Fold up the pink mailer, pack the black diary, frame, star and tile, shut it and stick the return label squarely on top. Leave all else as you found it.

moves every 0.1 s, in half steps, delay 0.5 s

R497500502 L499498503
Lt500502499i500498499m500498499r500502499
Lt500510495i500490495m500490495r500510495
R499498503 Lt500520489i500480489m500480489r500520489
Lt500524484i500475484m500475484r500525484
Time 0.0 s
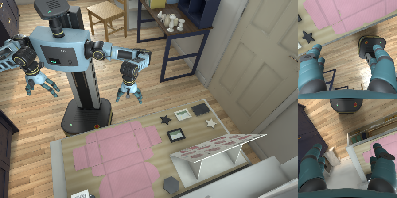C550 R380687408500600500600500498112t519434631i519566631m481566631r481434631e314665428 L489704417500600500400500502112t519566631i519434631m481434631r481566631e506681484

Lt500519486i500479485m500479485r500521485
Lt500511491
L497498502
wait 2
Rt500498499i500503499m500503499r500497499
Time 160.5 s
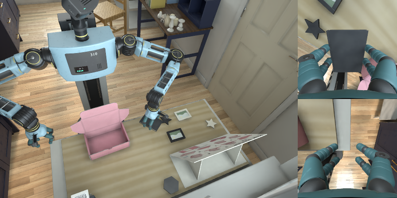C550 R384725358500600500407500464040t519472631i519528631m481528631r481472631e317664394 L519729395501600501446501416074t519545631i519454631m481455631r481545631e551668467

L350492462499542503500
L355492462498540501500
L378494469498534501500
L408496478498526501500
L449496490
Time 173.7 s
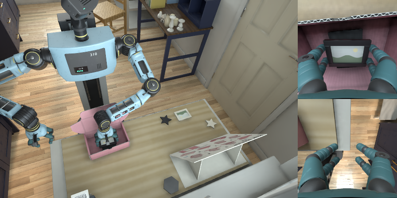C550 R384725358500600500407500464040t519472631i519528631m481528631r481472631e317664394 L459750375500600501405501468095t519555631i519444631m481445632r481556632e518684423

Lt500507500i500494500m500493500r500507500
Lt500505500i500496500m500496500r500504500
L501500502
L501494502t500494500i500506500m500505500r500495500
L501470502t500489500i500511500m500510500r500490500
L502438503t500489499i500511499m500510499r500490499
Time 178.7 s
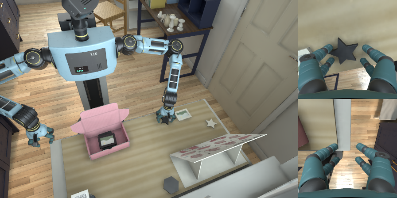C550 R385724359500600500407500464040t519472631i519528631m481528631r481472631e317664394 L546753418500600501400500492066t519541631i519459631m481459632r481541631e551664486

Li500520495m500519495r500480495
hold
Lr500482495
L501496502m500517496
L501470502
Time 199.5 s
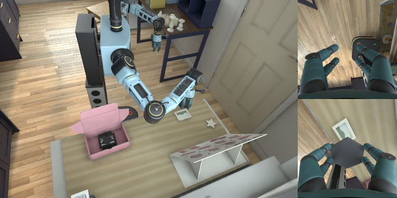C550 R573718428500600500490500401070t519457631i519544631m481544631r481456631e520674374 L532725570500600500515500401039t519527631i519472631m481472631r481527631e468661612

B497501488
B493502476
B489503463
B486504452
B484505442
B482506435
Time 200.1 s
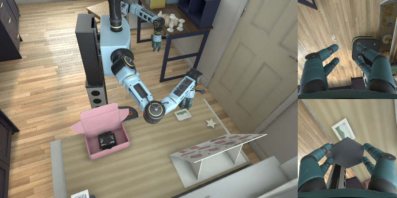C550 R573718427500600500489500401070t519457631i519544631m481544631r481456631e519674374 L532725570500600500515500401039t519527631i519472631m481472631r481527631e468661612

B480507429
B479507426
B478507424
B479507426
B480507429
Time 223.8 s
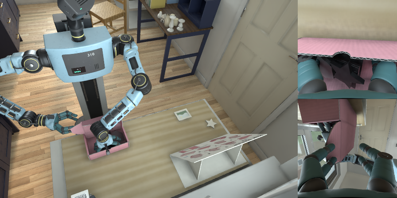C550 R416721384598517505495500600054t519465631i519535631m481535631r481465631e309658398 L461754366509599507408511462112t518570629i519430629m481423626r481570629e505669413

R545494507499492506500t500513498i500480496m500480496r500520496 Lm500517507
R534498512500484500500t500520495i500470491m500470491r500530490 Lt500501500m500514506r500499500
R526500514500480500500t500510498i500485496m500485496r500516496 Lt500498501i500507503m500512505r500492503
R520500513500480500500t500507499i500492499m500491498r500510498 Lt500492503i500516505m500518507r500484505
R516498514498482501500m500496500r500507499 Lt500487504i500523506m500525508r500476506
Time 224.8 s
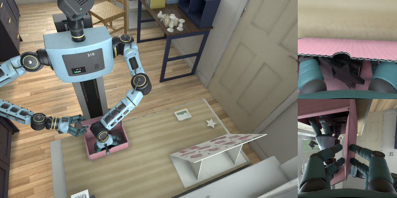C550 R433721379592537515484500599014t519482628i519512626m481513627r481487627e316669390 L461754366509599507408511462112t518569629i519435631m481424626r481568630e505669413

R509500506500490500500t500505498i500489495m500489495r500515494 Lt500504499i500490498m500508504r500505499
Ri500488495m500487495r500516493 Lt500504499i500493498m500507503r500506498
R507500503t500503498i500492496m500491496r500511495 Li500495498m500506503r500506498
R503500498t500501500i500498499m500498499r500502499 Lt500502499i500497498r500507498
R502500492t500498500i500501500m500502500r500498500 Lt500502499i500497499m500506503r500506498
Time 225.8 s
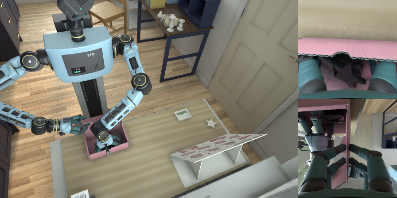C550 R434720381588537530468500595002t519491627i519509627m481509627r481490628e318672388 L461754366508599507408510462112t518567630i519434630m481426627r481565631e505669413

R411498438i500513501m500511501r500488501 Lt500501500
R443498458t500495500i500502500m500501500r500499500
Rm500497500
hold
hold
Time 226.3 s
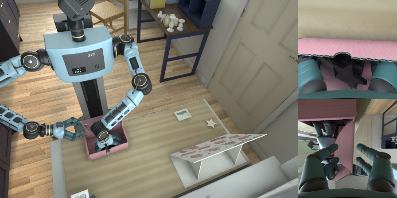C550 R427721375588538530468500595040t519472630i519528630m481529630r481471630e316669390 L461754366508599506408510462112t518568630i519432630m481425626r481567630e505669413

hold
hold
hold
R503500501
hold
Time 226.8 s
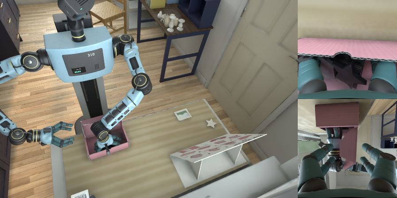C550 R416721367588537530468500595063t519461631i519540630m481540631r481460631e314665392 L461754366508599506408510462112t518568630i519431630m481425626r481568630e505669413

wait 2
R505504497496498512500t500492500i500507500m500508500r500492500 L501506502
R511508491490498525500t500491500i500508500m500509500r500491500 L501500502
R516512485484496541500 L501494502
R520514483481496552500m500504500r500496500 L501484502
R523514481478494559500 L501472502t501502499i500499499m500505502r500502499
R525514479477496560500 L503460501m500504502
R524516478475496561500 L503442501m500501500
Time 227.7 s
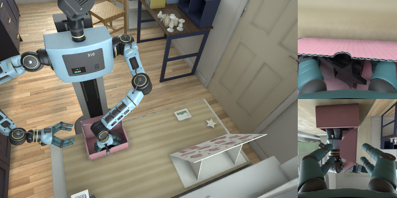C550 R416721366587539530468500595065t519460631i519541630m481540631r481460631e314665392 L461754366508599506408510462112t518568630i519431630m481425626r481568630e505669413

R524518478475496561500e568520435 L503426498t500493502i500506502m500505502r500495502
R523518476477496557500 L506416494496500505500t500488502i500511502m500511502r500489502
R521518477481498548500 L509414487491500513500m500510502
R518516484487498532500 L510424486490500514500
R512512490 L509440487492500510500t500497500i500505501m500505501r500495501
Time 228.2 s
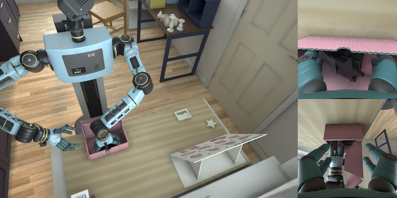C550 R420725362563574525463500593079t519452631i519548630m481548631r481452631e319668386 L461749365508599506408510462112t519570629i519431629m481431629r481570629e506666413

R507506496497500507500 L503464493496500505500t500492501i500513502m500513502r500487502
Lt500501500i500501500m500501500r500499500
R501500502 Li500498499
hold
Lt500501499
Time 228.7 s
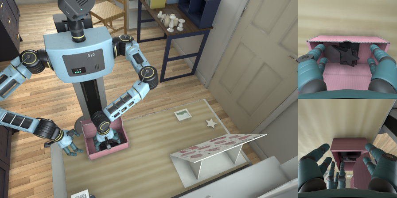C550 R424729357534593515461500592079t519452631i519548630m481548631r481452631e333672374 L462733363503600502408504461101t519558631i519441631m481440631r481560631e513658415

L502500503
hold
hold
R500498504 L503498505
hold
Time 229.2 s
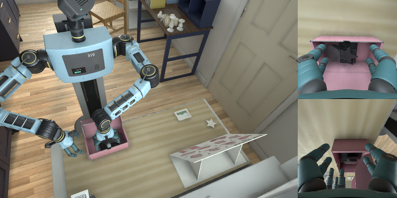C550 R424730356532594514461500592079t519452631i519548630m481548631r481452631e335672373 L463728362501600500408501461099t519558631i519443631m481443631r481557631e514656416

hold
L502500503
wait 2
R506508506 L504476495t500487501i500512500m500511500r500488500
R511516510 L508452486498498501500
R517528513 L509422477498492501500t500487500i500512500m500511500r500488500
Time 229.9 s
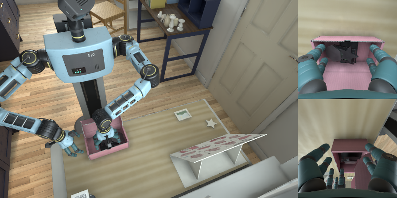C550 R424730356532594514461500592079t519452631i519548630m481548631r481452631e335672373 L463728362501600500408501461099t519558631i519442631m481442631r481557631e514656416

R520536516 L511402472498478501500t500489500i500512500m500511500r500489500
R519542514 L506390475495444503500t500496500i500505500m500510500r500495500
R516544511 L496384483492410505500t500495500i500505500m500504500r500495500
R513534509 L487384499489386505500i500504500m500504500r500496500e495436508
R507524507 L477386512489376505500t500497500i500506500m500504500r500495500
R502516506 L463402535489374505500t500490499i500516499m500515499r500485499
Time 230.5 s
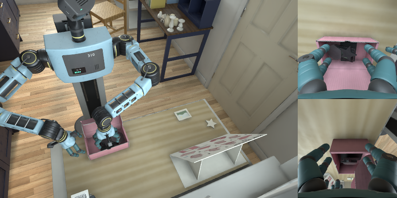C550 R426733357532594514461500592079t519452631i519548630m481548631r481452631e336674372 L464722360501600500408501460077t519545631i519453631m481452631r481547631e515653416

Ri500500501r500500501 L453422556490374506500t500497500i500504500m500504500r500496500
Rm500501501 L447452577490378506500t500502500i500498500m500499500r500501500
L442478591490388506500
L444506598493422504500
Rm500502501 L446526594
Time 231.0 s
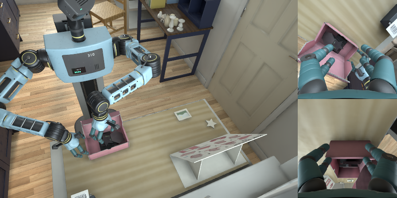C550 R429740359532594514461500592079t519452631i519548630m481547630r481452630e338677372 L462695357500600492459493409060t519538631i519462631m481461631r481539631e514641418

L462540571
Rr500501501 L478542547
Rm500502501 L492532524
Rr500500502
hold
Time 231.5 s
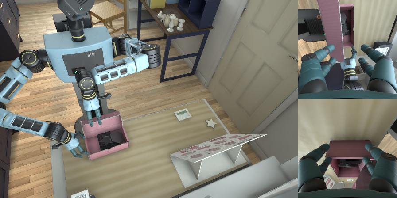C550 R429740359533593514461500592079t519452631i519548631m481547630r481452631e338677372 L451687372505599486533485407059t519538631i519463631m481463631r481537631e513630421

hold
Rm500502501
hold
hold
hold
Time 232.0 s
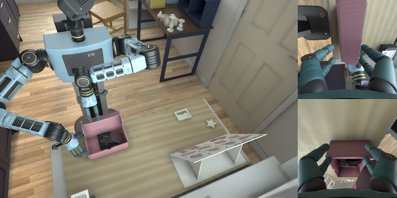C550 R429740359533593514461500592079t519452631i519548631m481548631r481452631e338677372 L445694382505599486538485409060t519538631i519462631m481463631r481537631e512631420

L502500499
Rr500499500
hold
Rm500503501 L503500501
hold
Rr500499500
hold
L502506506
Rm500503500r500499500 L499518517
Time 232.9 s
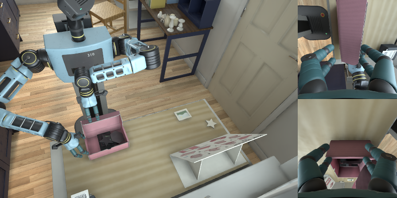C550 R429740359533593513461500592079t519452631i519548631m481548631r481452632e338677372 L445694382505599487538486408060t519538631i519462631m481463631r481537631e512631420

L502528511e502504499
L509532492e500510496
L515530471e498514494
L519530462e500518493
L519530459501500502500r500501500
L519532459503500501500
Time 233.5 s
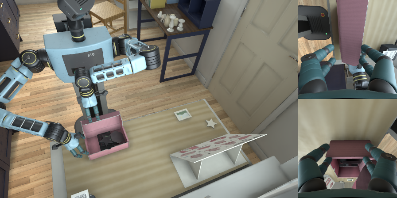C550 R429740359533593514461500592079t519452631i519548631m481548632r481452631e338677372 L445695383505599487538486409060t519538631i519462631m481463631r481537631e512631420

L519534459504500502500
Rm500504500 L519536459504500502500
L520544457508500505500
L521558456513500506500
L519568459517500508500
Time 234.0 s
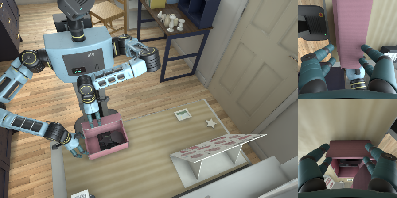C550 R429740359533593514461500592079t519452631i519548631m481548631r481452631e338677372 L448702378505599487538486408060t519538631i519462631m481463631r481537631e512634419

Rr500499501 L515570467520500509500
L510568479524500511500r500498500
Rr500498501 L505562492526500512500t500491499i500514499m500514499r500486499
L503558498529500512500t500482498i500528497m500528497r500473497
L503556498532500513500t500473495i500542491m500541491r500461491
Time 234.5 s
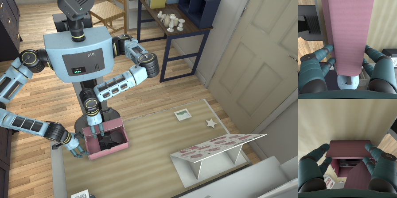C550 R429740359533593514461500592079t519452631i519548631m481548631r481452631e338677372 L451709370503600492538491408061t519538631i519461631m481461631r481538631e511641416

L502558496530500510500i500541492r500462491
L502562496520500506500t500480497i500537494m500536494r500468493
Rm500505500 L502558496507500500500t500489499i500528497m500527497r500480496
R502500499500500500500 L502490499491500496500t500492499i500524498m500524498r500485497
hold
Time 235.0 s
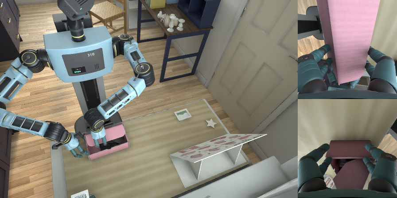C550 R429740359533593514461500592079t519452631i519548631m481548631r481452631e338677372 L453722364493599515537516409069t519541631i519455630m481456630r481541631e507653412

Lt500493499
R502500503r500503500 Li500522498m500522498r500488498
Rm500501500r500504500
Rm500499500r500504500 L501500502
Rr500503500
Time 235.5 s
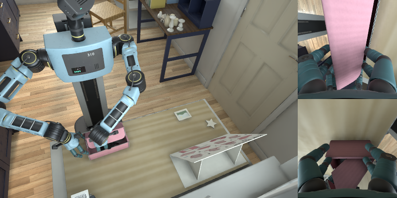C550 R429740359533593514461500592079t519452631i519548631m481548631r481452631e338677372 L453728365484591537534540415060t519532630i519457630m481457630r481533631e498662409

Rm500498500r500503500 L501498502
Rm500498500r500503500
Rm500498500 L501498502i500518498m500518498
Rm500498500 L501498502
L501496502
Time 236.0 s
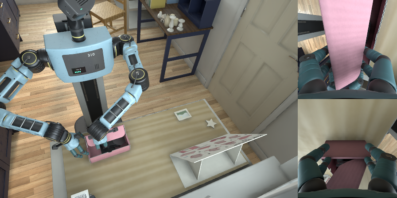C550 R429740359533593514461500592079t519452631i519548631m481551631r481450631e338677372 L453725365486594532535535413053t519530630i519461630m481462630r481531630e502658410

L501496502
Rm500499500r500501500 Lt500498500i500513499m500513499r500492499
L501500502t500501501i500508500m500508500r500497500
Lt500503501i500505500m500504500r500501500
Lt500505501i500501501m500501501r500504501
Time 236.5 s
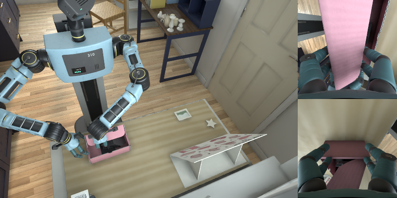C550 R429740359533593514461500592079t519452631i519548631m481550631r481452631e338677372 L453724365486594532535535413051t519530630i519463630m481463630r481530630e502658410

R500494500 Lt500505500i500500501m500499500r500504500
R500490496 Lt500504500i500499500r500504500
R502488489499500503500r500500501
R506492484499502506500r500499500
R511502488 Lt500501500m500499500r500501500
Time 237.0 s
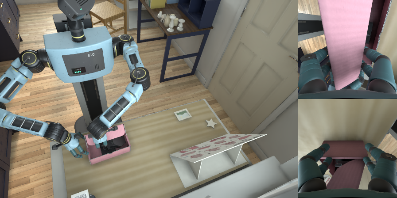C550 R429740359533593514461500592079t519452631i519548631m481548631r481453631e338677372 L453723365486594531536534413052t519532631i519464630m481464630r481531631e503657411

R511514495 Lr500501500
R510520501 Lt500501500i500499500
R508520505 Lr500501500
R505518504
Lm500499500r500501500
